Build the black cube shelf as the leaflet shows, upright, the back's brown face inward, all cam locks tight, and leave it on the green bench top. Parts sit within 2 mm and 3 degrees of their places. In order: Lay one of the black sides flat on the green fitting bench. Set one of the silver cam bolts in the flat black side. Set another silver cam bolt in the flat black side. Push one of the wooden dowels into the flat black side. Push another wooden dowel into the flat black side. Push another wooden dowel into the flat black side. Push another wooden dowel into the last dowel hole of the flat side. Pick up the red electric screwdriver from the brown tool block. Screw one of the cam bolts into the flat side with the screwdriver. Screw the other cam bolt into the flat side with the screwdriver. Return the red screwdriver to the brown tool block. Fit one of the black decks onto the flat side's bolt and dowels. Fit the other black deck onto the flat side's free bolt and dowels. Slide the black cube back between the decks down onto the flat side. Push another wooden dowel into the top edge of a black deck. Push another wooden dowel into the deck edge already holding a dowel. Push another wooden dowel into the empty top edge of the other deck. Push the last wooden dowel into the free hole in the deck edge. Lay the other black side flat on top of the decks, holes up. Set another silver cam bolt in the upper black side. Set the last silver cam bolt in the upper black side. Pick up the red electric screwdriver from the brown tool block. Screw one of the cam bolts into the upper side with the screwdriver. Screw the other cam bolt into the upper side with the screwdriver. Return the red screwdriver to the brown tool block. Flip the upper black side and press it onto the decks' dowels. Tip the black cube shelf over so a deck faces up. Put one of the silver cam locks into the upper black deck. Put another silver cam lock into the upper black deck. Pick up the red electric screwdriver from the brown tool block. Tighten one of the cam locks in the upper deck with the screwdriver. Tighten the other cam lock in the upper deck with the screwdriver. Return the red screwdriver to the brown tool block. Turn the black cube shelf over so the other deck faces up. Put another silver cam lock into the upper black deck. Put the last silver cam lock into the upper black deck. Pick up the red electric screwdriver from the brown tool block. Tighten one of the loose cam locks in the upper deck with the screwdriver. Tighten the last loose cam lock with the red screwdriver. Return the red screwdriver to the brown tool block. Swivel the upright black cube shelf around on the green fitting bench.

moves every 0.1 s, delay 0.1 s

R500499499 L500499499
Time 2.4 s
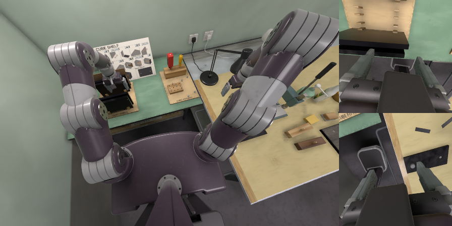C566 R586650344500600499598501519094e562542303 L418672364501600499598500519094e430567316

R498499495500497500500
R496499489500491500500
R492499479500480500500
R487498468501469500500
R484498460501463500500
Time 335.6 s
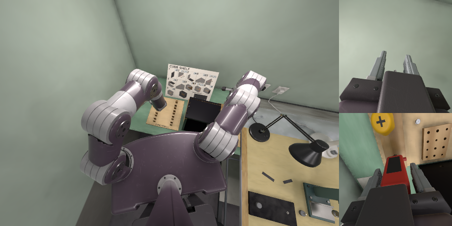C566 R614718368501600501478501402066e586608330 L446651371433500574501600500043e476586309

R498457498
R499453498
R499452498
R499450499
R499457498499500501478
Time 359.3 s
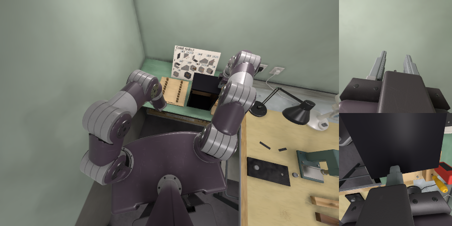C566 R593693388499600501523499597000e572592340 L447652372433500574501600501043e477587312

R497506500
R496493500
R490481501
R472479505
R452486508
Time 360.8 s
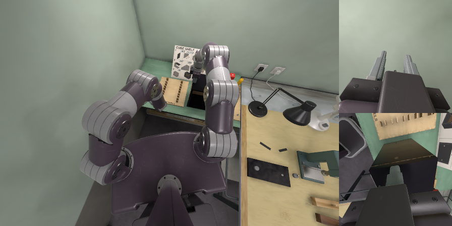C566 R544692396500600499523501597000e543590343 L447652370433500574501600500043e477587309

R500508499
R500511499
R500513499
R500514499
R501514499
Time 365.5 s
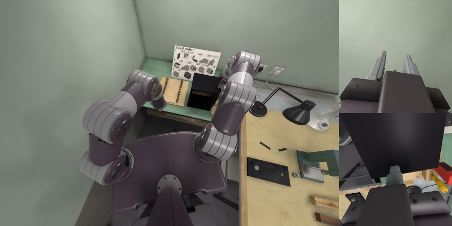C566 R592694387500600501523499597000e572592339 L447652372433500574501600501043e477587311

hold
hold
R498521499
hold
R498521499
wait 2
R498513499
R498503499
R498486499
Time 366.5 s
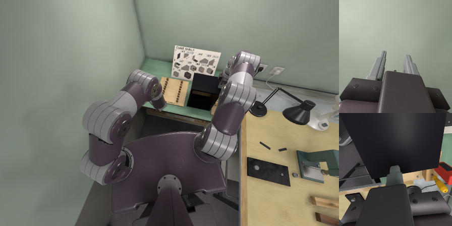C566 R592693387500600500523500597000e571591338 L447652371433500574501600500043e477587311

R495468496
R485457483
R473459467
R464469456500499500500
R460477452499498500540
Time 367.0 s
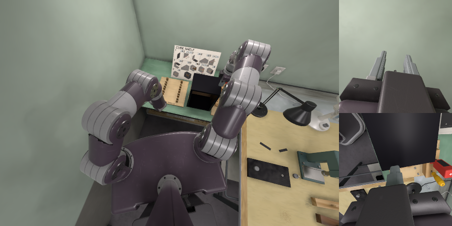C566 R585678377500600501523499597000e564569328 L446652370433500574501600500043e476587309

R459482451499498501540
R460483452499498501540
R459483452499498501521
R459482451499498501500
R460482452499498501500
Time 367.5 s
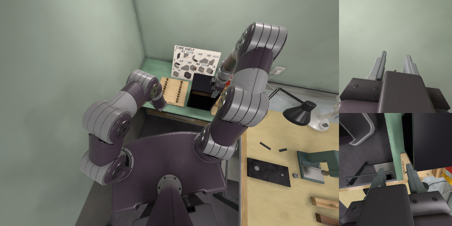C566 R564669352500600501519499598048e552551313 L446652371433500574501600500043e476587309

R464484455
R473489466498499501500
R482493478
R491496489499499501500
hold
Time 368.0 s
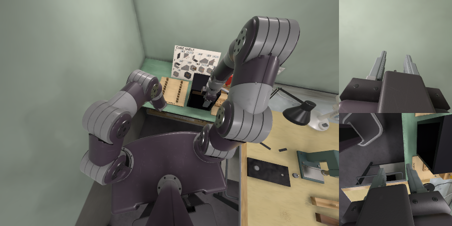C566 R551662336500600500517500599048e546544303 L447652371433500574501600500043e477587310

hold
hold
hold
hold
R498500498
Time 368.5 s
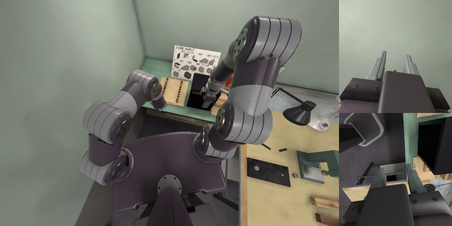C566 R551662335499600500517500599048e546543302 L446652371433500574501600500043e477587309

R498500498
hold
hold
R499500498 L499500498
R499503498e500503503 L499503498e499505499
R499507498e500506504 L499507499e499509499
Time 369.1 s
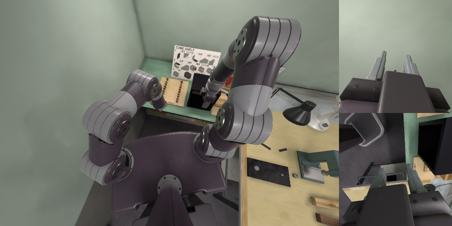C566 R550663335499600500517500599048e546544303 L446652371433500574501600500043e477588309

R499511499e500510505 L499511499e500512501
R499511499e500511504 L499512499e500513501
R499510499e500510503 L500510499e500511501
R500507498e499509501 L499508498e500509500
R500507498e499509500 L499507498e500508501
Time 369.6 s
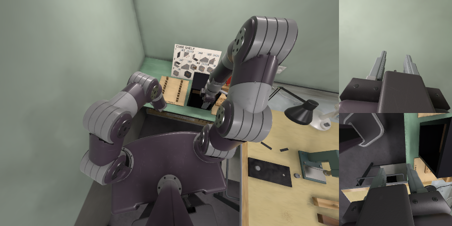C566 R550665335499600500517500599048e546545304 L447654371433500574501600500043e477590309

R499508498e499509501 L499508498e500509501
R499507499e499508501 L499507498e500508500
R499506499e499508500 L499506499e499508500
R499507499e499509500 L499508499e500509500
R499508499e499510501 L499509499e500510501
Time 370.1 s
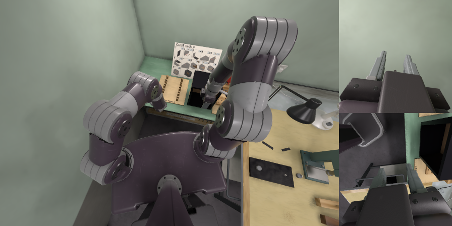C566 R550665335499600500517500599048e546545304 L446654371433500574501600500043e477590309

R499508499e499509501 L499508499e500509500
R499507498e499508500 L499506499e500508500
R499507498e499508500 L499507498e500508500
R499508499e499509501 L499508498e500509500
R499507499e499509500 L499508498e500509500
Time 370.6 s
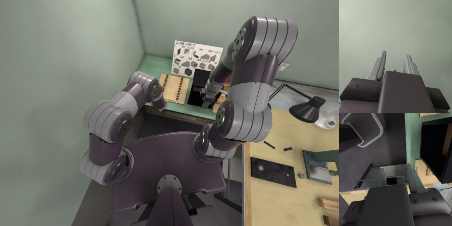C566 R550665335499600500517500599048e546545304 L446654371433500574501600500043e477590309

R500507499e499509500 L500508499e500509500
R500508499e500509501 L500508499e500510500
R499508498e499509501 L499508499e500509500
R499508498e499509501 L499508499e500509501
R499507499e499509501 L499507498e500508501
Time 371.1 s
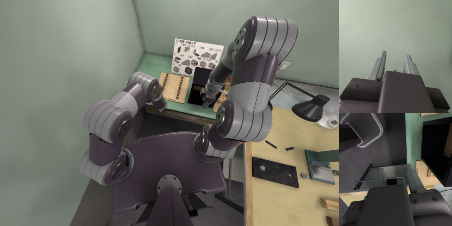C566 R550665335499600500517500599048e546545304 L446654371433500574501600500043e477590309

R499507499e499508501 L499507498e500508500
R499506499e499508500 L499506499e499508500
R499506498e499508500 L499506499e499508500
R499506499e499508500 L499506499e500508500
R500508499e500509502 L499508498e500509501
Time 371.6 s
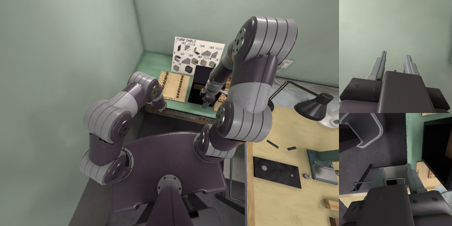C566 R550664335499600500517500599048e546545304 L446654371433500574501600500043e477589309

R500507499e499508500 L499507498e500508501
R499507499e499509500 L500508499e500509500
R499507498e499509500 L500508499e500509500
R499507498e499509501 L499507498e500509500
R499507499e499508501 L499506499e499508500
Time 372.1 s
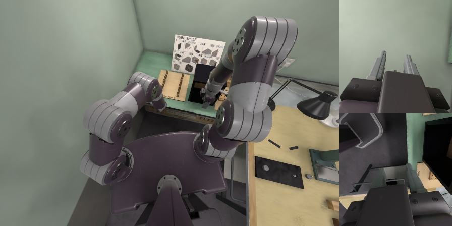C566 R550664335499600500517500599048e546545304 L447654371433500574501600500043e477589309

R499507499e499509501 L499507499e499508500
R499507499e499508500 L499507499e500508501
R500507499e499508500 L499507498e500508501
R500508499e500509502 L499509498e500510501
R499506498e499508501 L499507499e500508500
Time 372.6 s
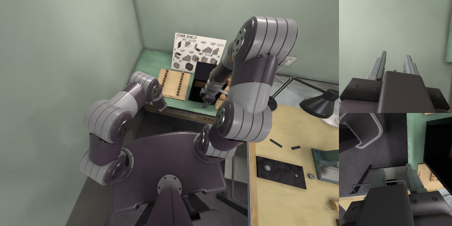C566 R550665335499600500517500599048e546545304 L446654371433500574501600500043e477590309

R499506498e499507500 L499506499e500507500
R499507499e499508501 L499506499e500508500
R499507499e499509501 L499507498e500509500
R499507499e499508500 L499507499e500508500
R499507499e499508500 L499507499e500509500
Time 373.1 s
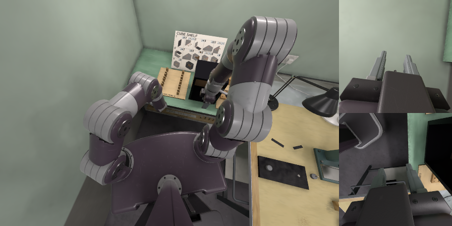C566 R550665335499600500517500599048e546545304 L446654371433500574501600500043e477590309

R500507499e499508500 L499507499e500508500
R500507498e499508500 L500507499e500508500
R499507498e499508500 L500508498e500509500
R499507499e499508501 L499507498e500508500
R499507499e499508501 L499507499e500508501
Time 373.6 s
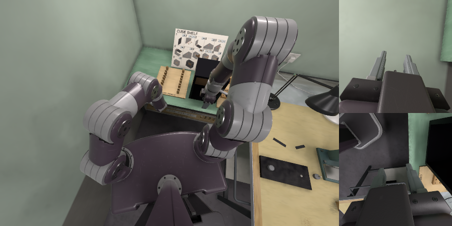C566 R550665335499600500517500599048e546545304 L447654371433500574501600500043e477590309

R499507499e499508501 L499507499e500508501
R499507499e499508501 L499507499e500508500
R500507499e499508501 L499507499e500508500
R500507499e499508500 L499507499e500508500
R499507499e499508500 L499507498e500509500
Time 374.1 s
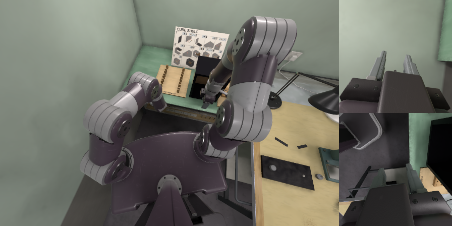C566 R550665335499600500517500599048e546545304 L446655371433500574501600500043e477590309

R499506499e499508500 L499507498e500508500
R499506498e499508500 L500507499e500508500
R499507498e499508500 L500507499e500508500
R499507499e499508501 L499507499e500508500
R500506499e499508501 L499507499e500508501
